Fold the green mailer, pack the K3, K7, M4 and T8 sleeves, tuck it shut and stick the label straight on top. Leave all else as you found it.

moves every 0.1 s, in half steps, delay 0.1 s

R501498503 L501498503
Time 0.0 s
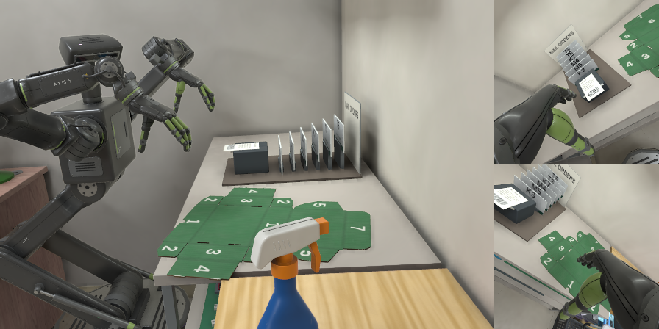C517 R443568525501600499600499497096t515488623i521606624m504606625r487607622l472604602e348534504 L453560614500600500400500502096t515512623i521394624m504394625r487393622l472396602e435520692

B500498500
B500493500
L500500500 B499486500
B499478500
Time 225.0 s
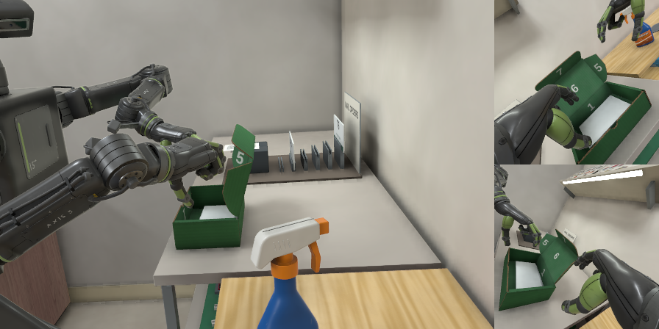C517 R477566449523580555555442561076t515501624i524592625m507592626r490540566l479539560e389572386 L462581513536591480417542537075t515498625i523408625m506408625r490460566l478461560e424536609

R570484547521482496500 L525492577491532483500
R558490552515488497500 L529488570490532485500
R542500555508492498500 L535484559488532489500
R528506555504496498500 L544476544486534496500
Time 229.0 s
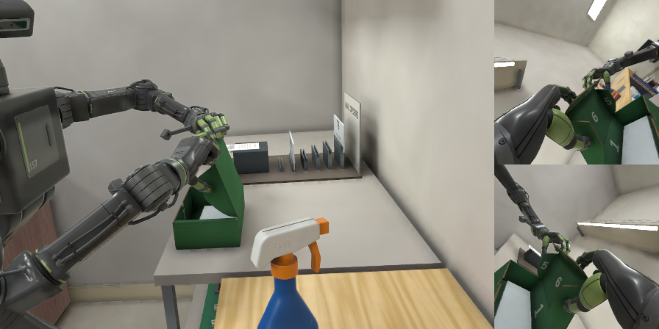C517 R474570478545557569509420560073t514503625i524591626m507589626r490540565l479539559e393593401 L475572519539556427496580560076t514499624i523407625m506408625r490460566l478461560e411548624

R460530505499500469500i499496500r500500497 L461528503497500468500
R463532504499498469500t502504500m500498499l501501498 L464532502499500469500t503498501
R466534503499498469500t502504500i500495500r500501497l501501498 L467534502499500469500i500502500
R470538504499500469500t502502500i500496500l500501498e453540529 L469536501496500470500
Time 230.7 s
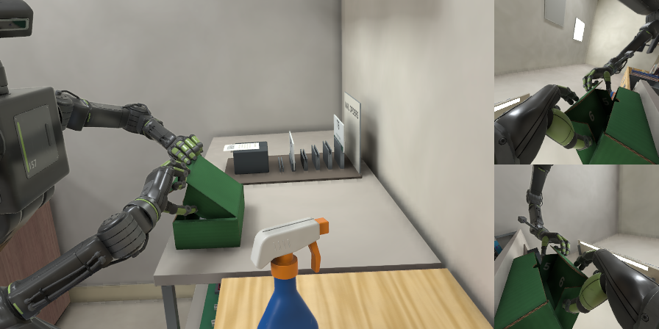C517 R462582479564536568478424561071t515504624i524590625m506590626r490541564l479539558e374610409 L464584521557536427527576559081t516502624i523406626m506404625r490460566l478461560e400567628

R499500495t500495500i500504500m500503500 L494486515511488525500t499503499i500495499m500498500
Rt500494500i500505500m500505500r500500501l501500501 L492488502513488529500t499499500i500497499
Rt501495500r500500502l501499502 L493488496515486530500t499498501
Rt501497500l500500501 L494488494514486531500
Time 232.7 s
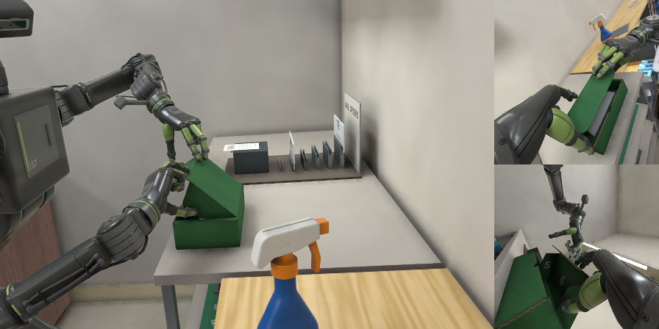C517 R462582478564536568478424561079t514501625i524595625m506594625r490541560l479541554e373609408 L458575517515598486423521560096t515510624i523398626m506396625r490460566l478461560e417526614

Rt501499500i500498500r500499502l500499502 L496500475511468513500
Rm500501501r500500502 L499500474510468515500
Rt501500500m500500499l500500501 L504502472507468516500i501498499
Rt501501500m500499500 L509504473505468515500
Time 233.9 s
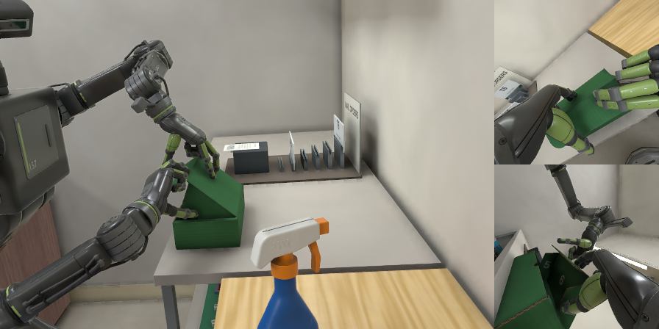C517 R462583477564536568478424561082t515498625i524595625m506595625r490541564l479540557e374610408 L461579502490599500401490505096t515510624i524395625m506395625r490460566l478461560e432516579

Rt500501500
Rt500503500m500499500 Li500502501
hold
Rt500502500 Lm501502501
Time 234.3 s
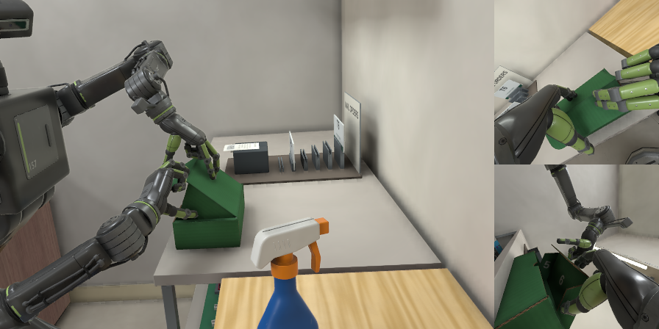C517 R462583477564536568478424561082t515498624i524595625m506595625r490541564l478540558e374610408 L461579502490600500401490505096t515510624i524395625m506396625r490460566l478461560e432517579

Rt500501500
R500498504
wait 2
R500496500 Li499502501
R502486485496500507500t500501500
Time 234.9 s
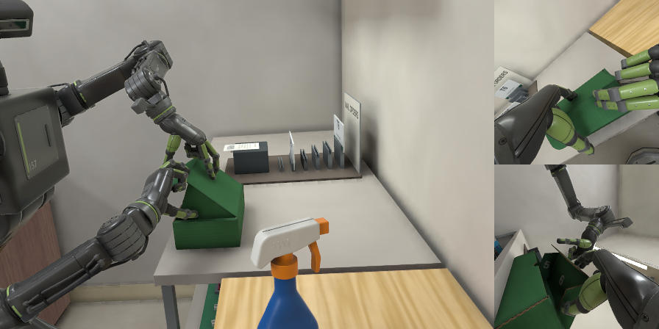C517 R462583477564536568478424561082t515498624i524594625m506595625r490541564l478540558e374610408 L461579502490600500401490504096t515510624i524396625m507396625r490460566l478461560e432517579

R507480467493500517500t500499500i500501500
R511482465489500524500t500496500i500504500m500504500 L496504502m500501500
R516486472487502530500r500500501l500500501 Le498496499
R517488478485502533500t500498500
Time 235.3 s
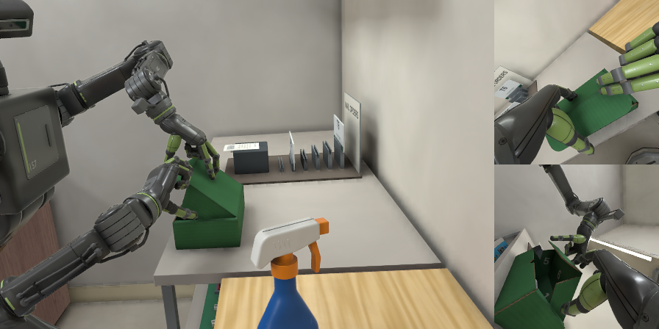C517 R464580471558548565488425566087t515495624i524597625m506597626r490541564l478540558e376604402 L461579502490600500401490504096t515510624i524397625m506397625r490460566l478461560e432517579

R517490478485502533500r500499501
R518490476485502533500t500501500r500499501
R518490476485504533500
R518490476484504532500l501499501e535444479
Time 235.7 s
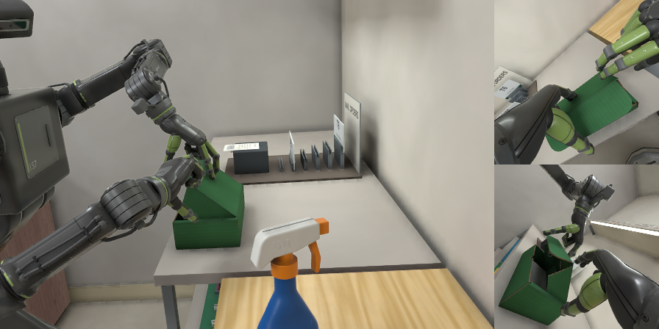C517 R468579465545568558508432573089t515495624i524598625m506598625r490540566l478540559e383592394 L461579502490600500401490505096t515510624i524397625m506396625r490460566l478461560e432516579

R519490479484502532500e538448487
R523492481484502532500
R527494486484502532500
R536496498481500528500
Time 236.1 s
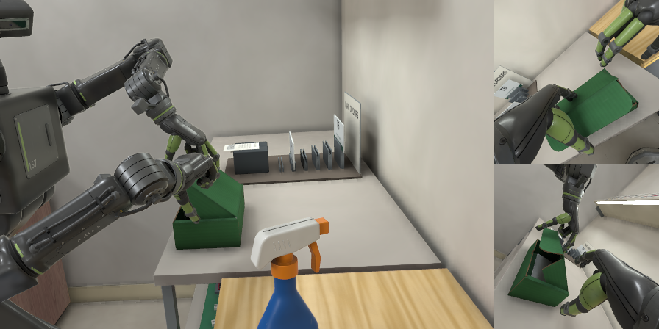C517 R472578460527583548524446580088t515495624i524598625m506598625r490540566l479539560e392581391 L461580502490600500401490504096t515510624i524397625m506396625r490460566l478461560e432515579

R546498513476496525500
R561504535471492518500
R570510554468490511500
R576512565467488509500
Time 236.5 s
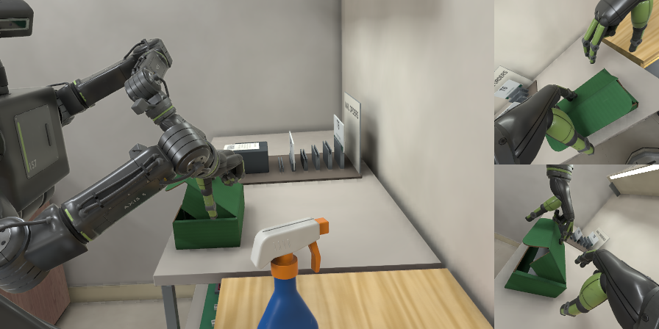C517 R483580464510594533528466590088t515495624i524598625m506598625r490540566l479539560e408573399 L461580502490600500401490504096t515510624i524397625m506396625r490460566l478461560e432515579

R574514568467488509500
R557524572471488506500
R538536575476488502500
R517546575481488501500 Li500501500
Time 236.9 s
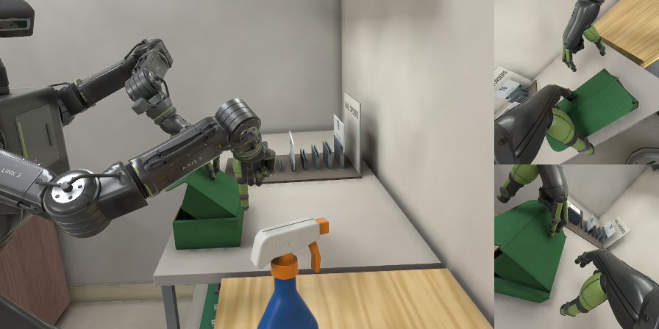C517 R497585478501599511521489597088t515495624i524598625m506598625r490540566l479539560e427563420 L461580502490600500401490505096t515510624i524397625m507397625r490460566l478461560e432515579

R501548574486488501500
R492548569490490501500 Lm499500500
R486544561493492500500
R480530539496496500500e502512513 Lm499500501
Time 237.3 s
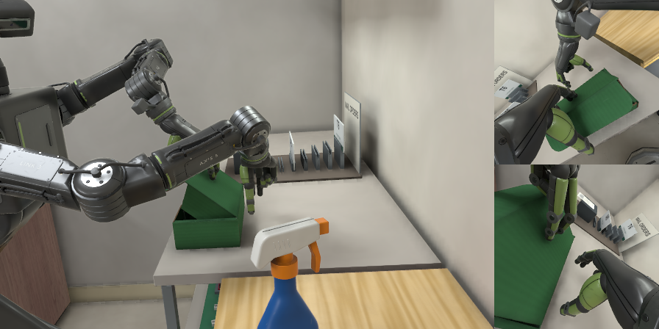C517 R497594491499600502514498599088t515495624i524598625m506598625r490540566l479539560e432563435 L461580502490600500401490505096t515510624i524396625m507396625r490460566l478461560e432515579

R475516520
R481504505
hold
Li499503501m500502500
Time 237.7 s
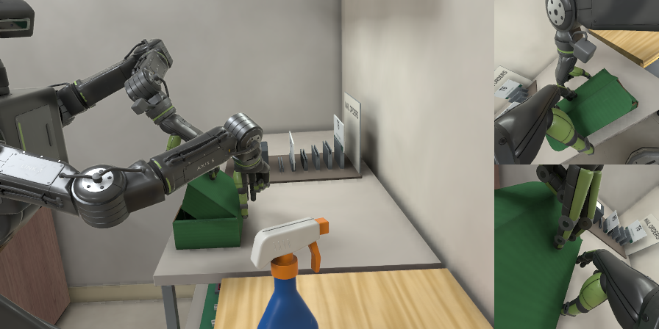C517 R493599497500600500512500599088t515495624i524598625m506598625r490540566l479539560e432566435 L461580502490600500401490505096t515510624i524396625m506395626r490460566l478461560e432516579

Li499504501
Li499505501
Li499506501
R498498499
R497498498 Li499507502
Li499509503
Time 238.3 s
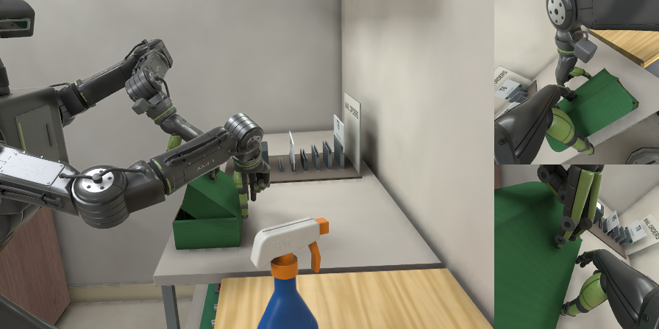C517 R494599497500600500512500599088t515495624i524598625m506598625r490540566l479539560e431566435 L461580502490600500401490505096t515510624i523398625m506396625r490460566l478461560e432516579

Li499510503
Li499510502m501501500
Lm501500500
Lm500499500
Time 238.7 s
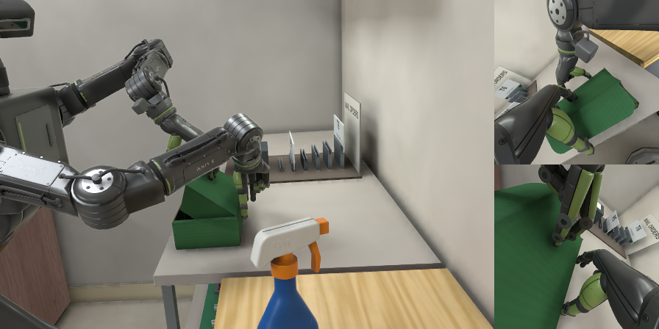C517 R493599496500600500512500599088t515495624i524598625m506598625r490540566l479539560e431566434 L461580502490600500401490505096t515510624i523402626m506397625r490460566l478461560e432516579

Lt500498501i500505502m500501500
L491506504t500486501i500499500m500512500
L486512504i500497500
L486512504500500500500i500498499m500499500
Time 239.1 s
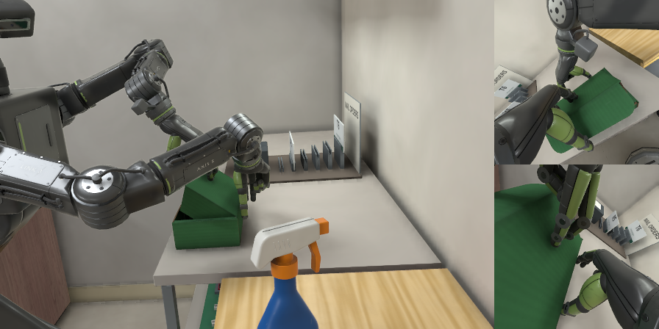C517 R493599496500600500512500599088t515495624i524598625m506598625r490540566l479539560e431566434 L460580502490600500401490505086t515502625i524401626m507401625r490460566l478461560e432516579

L494508503t500492499i500497499
L499504502t500490500i500496499
L502502501501500503500t500489500
L502500501t500497500i500501500m499503500
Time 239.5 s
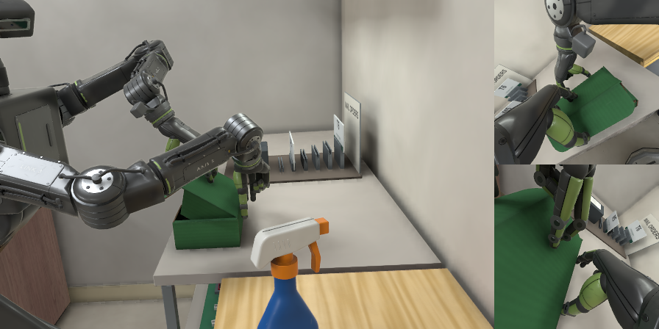C517 R493599496500600500512500599088t515495624i524598625m506598625r490540566l479539560e431566434 L460581502490600500401490504076t515490625i523397625m507399625r490460566l478461560e432516579

L504502500499500497500t501487498i500510502m499511500r500499498l501499498
L504502500499500495500t502474495i499518503m499519500r500500497l501500497
L502502501500500493500t502472494i499516502m500518499r500500497l501500497
L499504502501500491500t501482496i500511501m500515499r500500497l500500497
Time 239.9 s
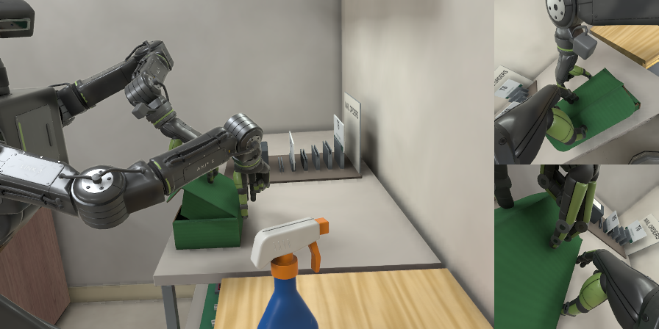C517 R493599496500600500512500599088t515495624i524598625m506598625r490540566l479539560e431566434 L461582502492600500400492504058t516478624i523404627m506405625r490460564l479461558e432517579

L499506502500500488500t500491498i500509499m500511499r500500497
L500506500500500488500t500498500i500505499m500507500r500499498l500499498
L502506501500500488500t500503501i500500498m500502500
L502508501499500486500t500503501i500497499m500499500r500499501l500499500
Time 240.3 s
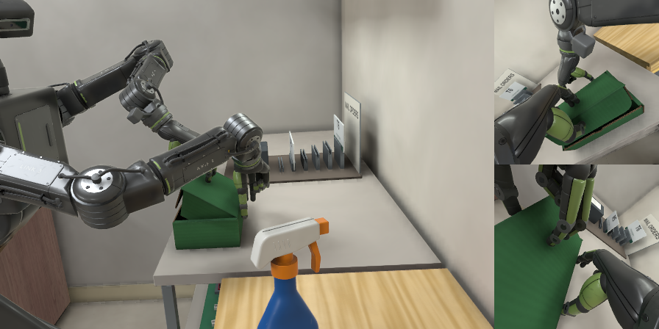C517 R493599496500600500512500599088t515495624i524598625m506598625r490540566l479539560e431566434 L462582502502600500400502504042t516471623i523414627m506415625r490460560l479460555e432516578

L503508502498500483500t500503500i500498499m500499500l500500501
L503508502499500481500i500499500r500500502
L503506502499500481500t500499500l500501501
hold
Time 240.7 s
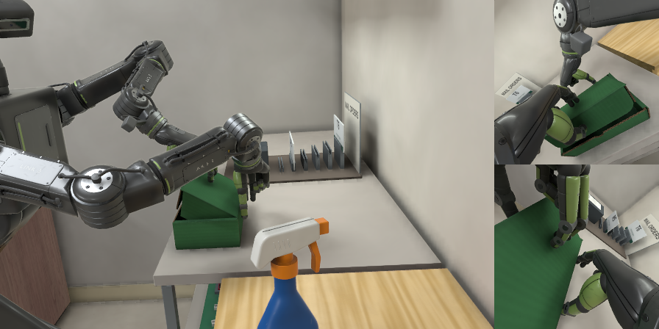C517 R493599496500600500512500599088t515495624i524598625m506598625r490540566l479539560e431566435 L463584502512599499401512504049t516477623i523412625m506414625r490459562l478460556e432517577

L502502501
L502500501499500497500l501500501
hold
hold
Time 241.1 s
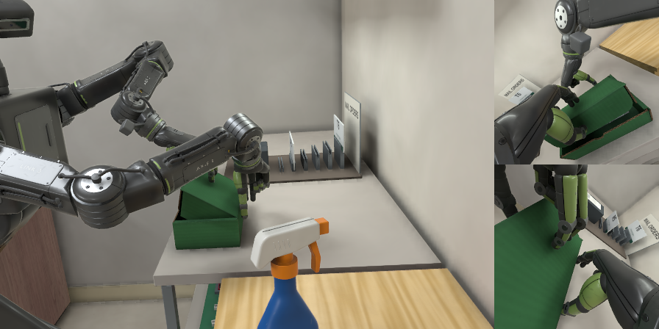C517 R493599496500600500512500599088t515495624i524598625m506598625r490540566l479539560e431566435 L464584502517598499402517504051t515478624i523411626m506414625r490459562l479461557e433517577

L497498501500500500500
hold
L500498500t500495500i500502500m500502500
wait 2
L504498500499500497500
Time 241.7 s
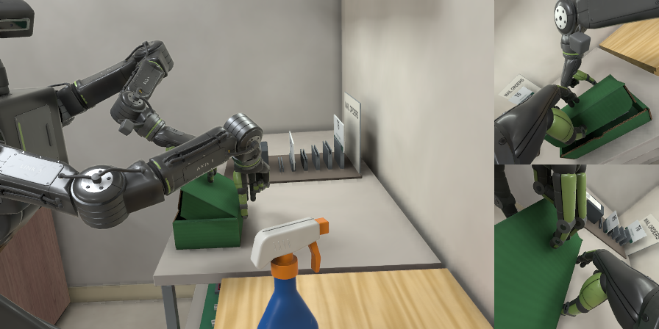C517 R493599496500600500512500599088t515495624i524598625m506598625r490540566l479539560e431566435 L463584502517599499402517504048t515477624i523413626m506415625r490459563l479461557e433517577

L507498500500500493500
L507498500500500488500
L504500500501500487500
L504504500499500486500t501494499i500501500m500501500
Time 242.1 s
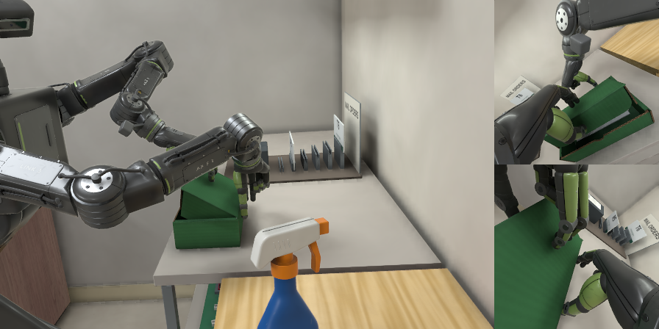C517 R493599496500600500512500599088t515495624i524598625m506598625r490540566l479539560e431566435 L464584502521598499402521504048t515477624i523413626m506416625r490459563l479461557e433517576

L504504500499500486500t501493499i500502500m500502500l500500499
L502502501500500488500t501490498i500504500m500504500r500500499
L500500500500500493500t501490498i500505500m500504500
Lt501489498i500505500m500505500
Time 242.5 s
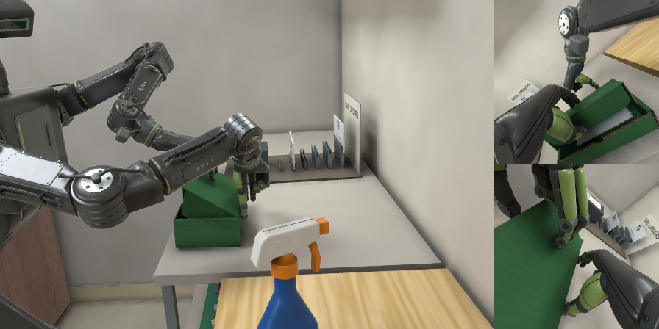C517 R493599496500600500512500599088t515495624i524598625m506598625r490540566l479539560e431566435 L465584502529596499404529504043t515474624i523415626m506418625r490459562l479461556e433518575

L502500501499498497500t502489498i500505500m500505499r499500499l500499499
Lt502488498i500505500m500506499r499499498
Lt502488497i500505499m500507499r500499497l500499498
Ri500501500 Lt501492498m500505499l500499498
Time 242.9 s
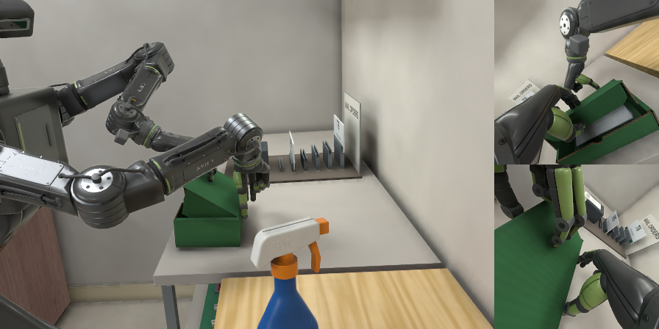C517 R493599496500600500512500599088t515495624i524598625m506598625r490540566l479539560e431566435 L465584501531595499405531504033t515469623i523420626m506421625r490459561l478460555e433518574

Lt501494499i500502500r500499497l500499498
Lt501497500i500499500m500502500l500499498
L499506502499500497500t501499500i500498500m500501500
Ri500499500 L499516502500500493500t501500500i500498500r500500501l501501500
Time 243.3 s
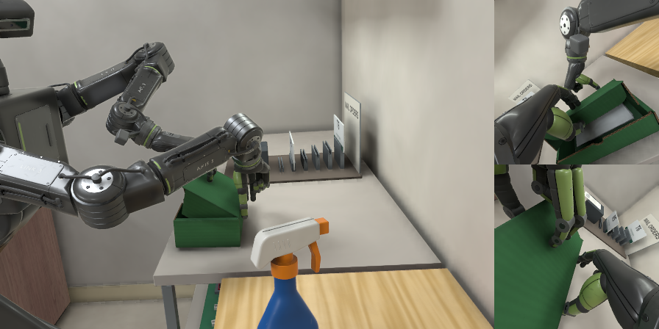C517 R493599496500600500512500599089t515495624i524599625m506598625r490540566l479539560e431566434 L465584501531595499405531504031t515468624i523422625m507422625r490458558l478458553e433518574

L499524502500500488500m499500500r500501502l501501502
L497526501499500486500t500499500i500499500m500499501r500501503l501501503e508514479
L492528502498500483500i500499500r500501503l500501503
L492526502499500481500t500498500r500501503l500501503
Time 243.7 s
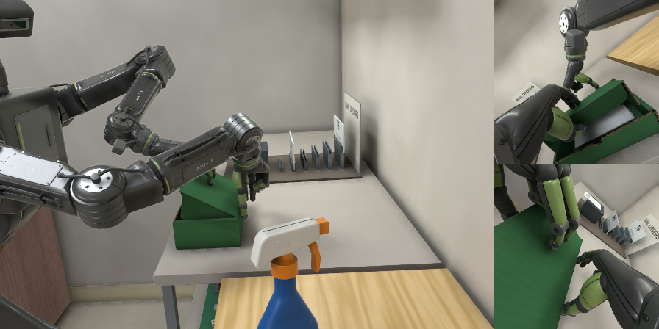C517 R493599496500600500512500599088t515495624i524598625m506598625r490540566l479539560e431566435 L465587502537593499407537504037t515472624i523420625m506421625r490458559l479459553e435520571

L493520500500500488500i500499500r500501503
hold
L499504502500500500500t500497499l501500501
Lr500500502
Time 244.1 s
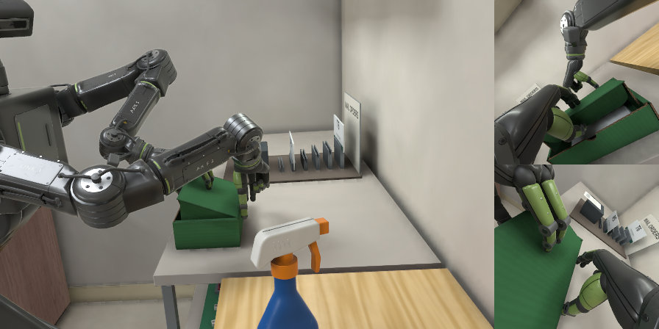C517 R493599496500600500512500599088t515495624i524598625m506598625r490540566l479539560e431566435 L464591501547588498412547504041t515474625i523418625m506419626r490460563l478460557e436523568

Ll500500501
Lm500502500
Ll500500501
L502502501499500502500t500497500m500502500
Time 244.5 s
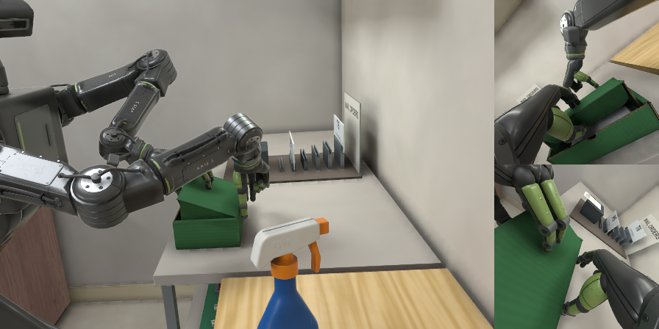C517 R493599496500600500512500599088t515495624i524598625m506598625r490540566l479539560e431566435 L463591502547588498412547504042t515475625i523418625m507418626r490460563l478461558e436523568

L499500502500500516500t500499500m500501500r500500501
L496496502501500531500t500501500i500499500m500499500r500499500l500500499
L496496502501500538500t500502499i500497500m500497500r500500499l500500499e491486532
L496502502503500539500t500501499i500496500m500498500
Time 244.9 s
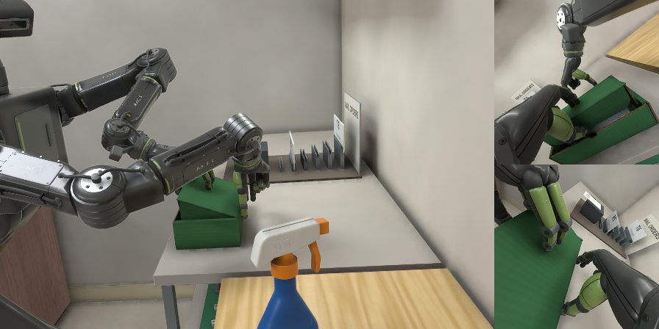C517 R493599496500600500512500599088t515495624i524598625m506598625r490540566l479539560e431566435 L463590502535594499406535503049t515479625i524416625m507415625r490459564l478461558e435522571

L497506501502500540500
L500508500502500540500
L502510501502502540500t501500500i500505500m500505501r500500503l501500502
L502512501500502539500e501508514
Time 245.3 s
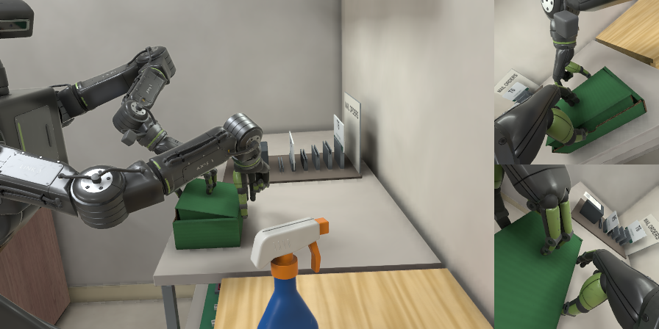C517 R493599496500600500512500599088t515495624i524598625m506598625r490540566l479539560e431566435 L462591502508600500400508504055t514483625i524413625m507413625r490460563l478461557e434521575

L500514500501500531500i500505500
L497514501501500519500t500501500m500505500
Lt500502500m500501500
L493510500t500504500i500501500m500506500
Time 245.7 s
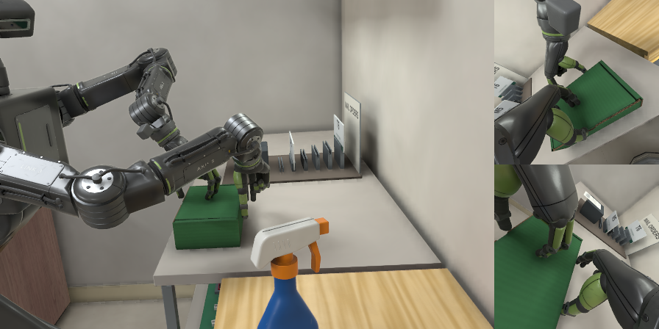C517 R493599496500600500512500599088t515495624i524598625m506598625r490540566l479539560e431566434 L462593502491600501400491504052t515483625i523419625m507415625r490460566l479461559e434522577

Lt500503500m500507500
Lm500508501
R498494499t500507500i500494500m500494500 L495502501t500494500i500506500m500506500
R501478491t500513500i500488500m500488500 L495478501t500489500i500512500m500512500
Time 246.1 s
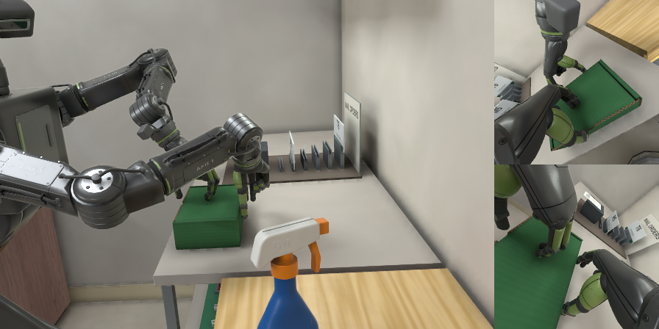C517 R493599496500600500512500599088t515496624i524598625m506598625r490540566l479539560e431566434 L462593502491600500400491504051t515486625i523419625m507421625r490460566l479461559e434522577

R506460482t500512500i500488500m500488500 L496454507t500489500
R506452478t500512500i500489500m500488500 L507448532500498496500t500496500i500505500m500505500
R504452477t500512500i500488500m500488500 L516460560500498488500t500496500i500504500m500502500
R496458470500502500500t500511500i500488500m500488500 L523476585500498484500t501493498m500504499r500500499e474490577
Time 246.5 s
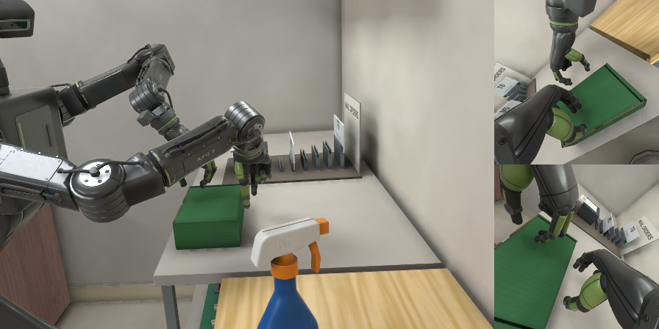C517 R495593493500600500512500599060t515509624i524584625m506585626r490540566l479539560e432562434 L463586504492600500400492503030t515476625i523430625m507432625r490460566l479461559e433519580

R489462463503502499500t500510500i500488500m500488500 L528488595499496481500t500498500m500501500r499500500e468496583
R479472456504504500500t500509500i500489500m500488500 L529492598499496481500t501491498i500504499m499505499r500500499l500500499e464506586
R471480451504506500500t500509500i500494500m500494500 L527494597499496481500t500502500i501500500m500499500r500500501l500501500e461512584
R466484448504506500500t500503500i500496500m500496500 L528492595500496479500i500499500
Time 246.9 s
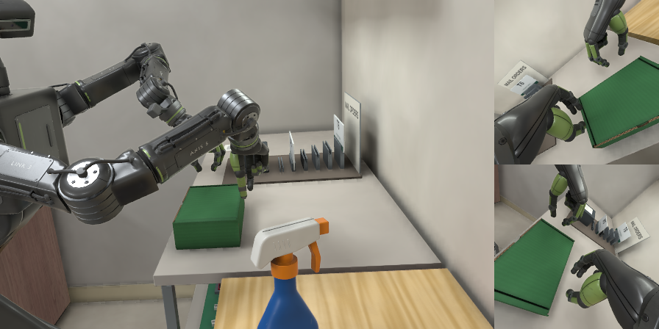C517 R492585484500600502515498599029t515524624i524567626m506567626r490540566l479539560e430560427 L469583527506600500400506501019t516469623i523434625m506435625r490460565l479461559e426518598

R467484446505504499500t500504500 L528494595500496479500t499505501m500497501l500500501
R468484447505504499500t501505499i499495499m500495499l500500499 L527494597499496481500
R468482447504506500500t500502500i500499500m500499500 L527494597499496481500e446528570
R468484447504506500500 L528494595500496479500e442526564
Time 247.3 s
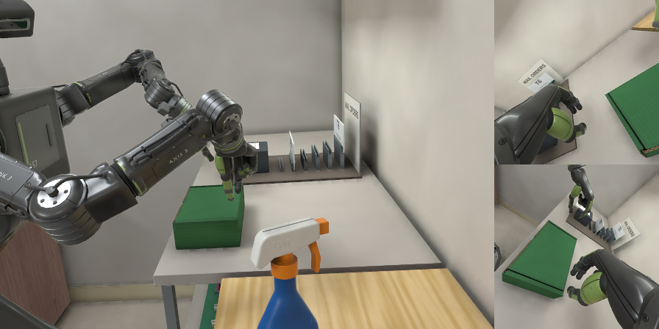C517 R486581473501600506518494598019t515530624i523563625m506563625r490540566l479539559e424563415 L476582547521598500402521498026t515474624i523433625m506433625r490460567l479461560e415523615

R471484451504506500500 L527494597500496479500e440534560
R480490470i500501500m500501500l500500501 L517498598500496477500e428542565
L505500600501498470500e418550561
L487506594500500468500e405558561
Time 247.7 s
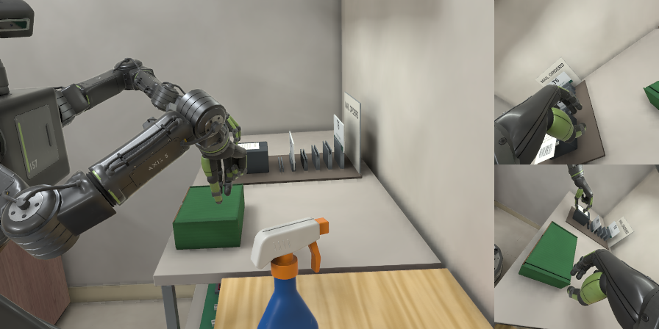C517 R481579464501600508522492597021t515529625i524564626m506565626r490540566l479539560e418564406 L481581569537593501407537496026t515474624i523433625m506433625r490460567l479461560e401530629

L474510584499502465500e398560552
L465512577500502463500
L462512570500502463500
L461512568500502463500
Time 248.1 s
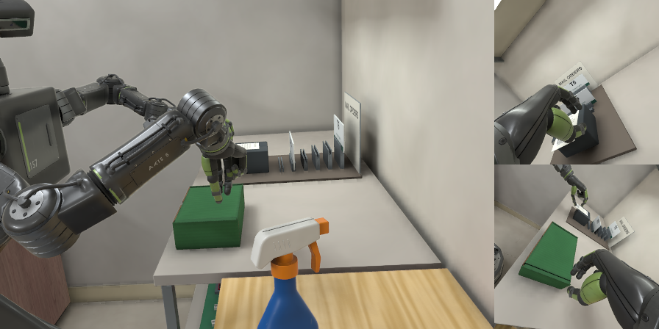C517 R481579465501600508522492597021t515529625i524565625m506565625r490540566l479539560e418564406 L476583587559581501420559497026t515474624i523433625m506433625r490460567l479461560e379543640

L462514566500504463500
L468518560502504464500
L475524550502504464500
L487532539499504465500
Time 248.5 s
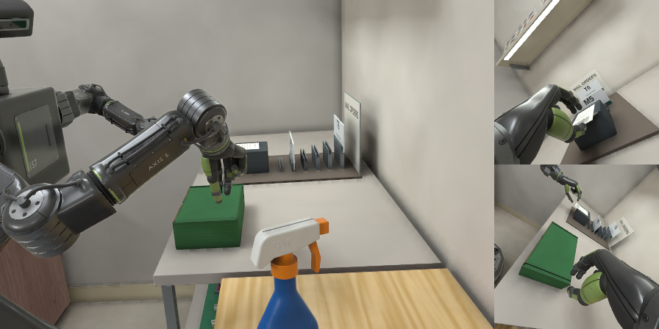C517 R481579465501600508522492597021t515529625i524565625m506565625r490540566l479539560e418564406 L469587601578563501437578499026t515474624i523433625m506433625r490460567l479461560e359550642

L494536527498506467500
L497524510500506477500
hold
hold
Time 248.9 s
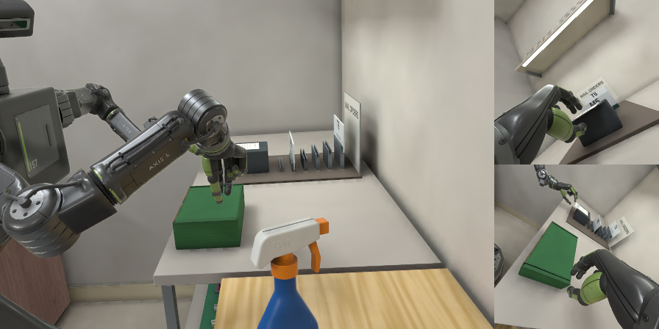C517 R481579465501600508522492597021t515529625i524565625m506565625r490540566l479539560e418564406 L468593605589546497454589501026t515474624i523433625m506433625r490460567l479461560e362550642

hold
hold
hold
R499500497
hold
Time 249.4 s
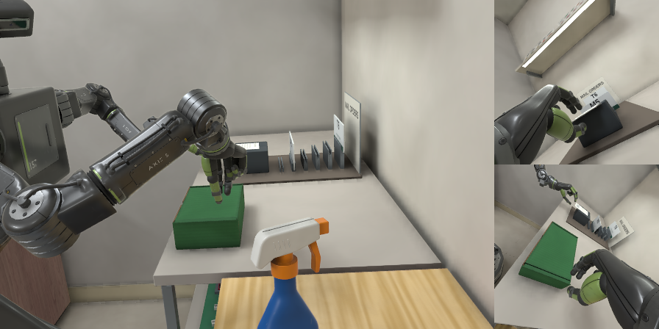C517 R481579465501600508522492597021t515529625i524565625m506565625r490540566l479539560e418564406 L468593605589546497454589501026t515474624i523433625m506433625r490460567l479461560e363550642

R498498496
L497496498
hold
L499496497t500495500i500503500m500505500
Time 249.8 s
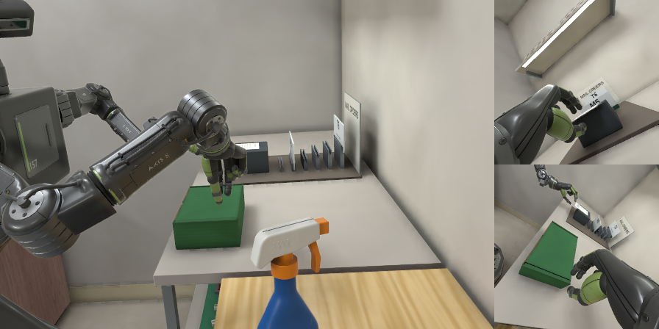C517 R481579464501600508522492597021t515529625i524565625m506565625r490540566l479539560e418564406 L468592605589546497454589501026t515474624i523433625m506433625r490460567l479461560e363550642

L510496494i500504500
L523494492501500498500
L527494493t500497499i500501500m500502499r500500499l500500499
L524496495t501490497i500503499m500505498r500500497l500500498
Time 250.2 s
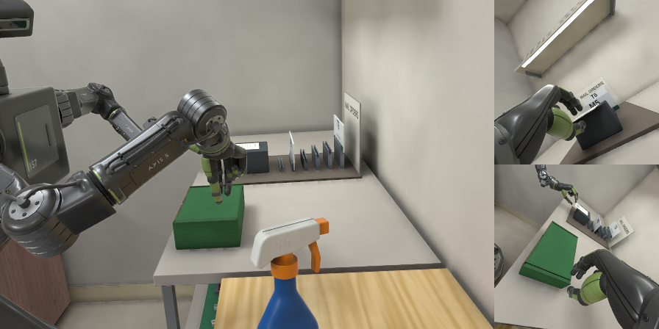C517 R481579464501600508522492597021t515529625i524565625m506565625r490540566l479539560e418564406 L471592604589546497454589501018t515469624i523436625m506437625r490460567l479461560e366549642

L523498497t500498500i500501500m500501500r500500499l501500500e521504496
Re501504503 L523498497t500494498i500503499m500503499r500500499l501500499e518508497
Re498494496 L513498498t499506502i500500501m500497501r500500501l500500501
Lr500500501
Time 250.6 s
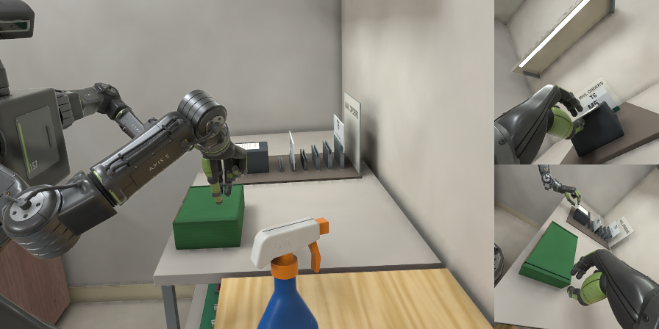C517 R481579464501600508522492597021t515529625i524565625m506565625r490540566l479539560e418564406 L476592604589546497454589502010t515464623i523438625m506440624r490460565l479461559e371550641

L499494497
hold
Lt500494500i500505500m500504500
hold
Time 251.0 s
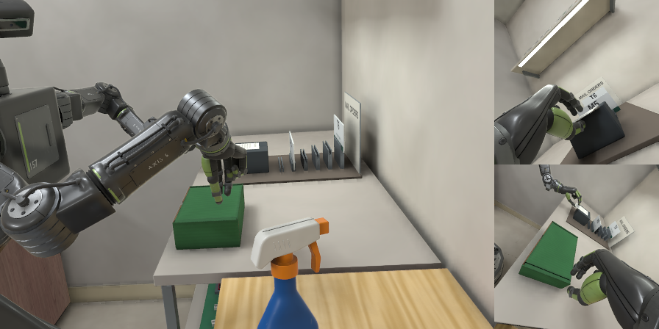C517 R481579464501600508522492597021t515529625i524565625m506565625r490540566l479539560e418563406 L477592604589546498454589502016t515469625i523438626m506437625r490460566l478461560e372550641

Lt500494500i500506500m500505500
Lt500495500i500506500m500505500
Lt500495500i500506500m500505500
Lt500495500i500505500m500505500
